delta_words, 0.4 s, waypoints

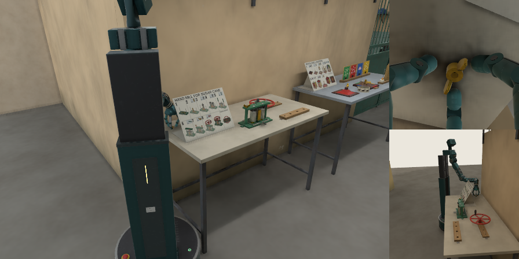R -186 778 1792, 0 100 0, -91 0 -42, 44, tips 0 -31 153, 26 15 152, -26 15 153. Base. Camera 797, -1 41 91, 100 3 0

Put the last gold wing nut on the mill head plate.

R down 5 tipaway 1 close 8t500506500i495497500m505497500 B500500500
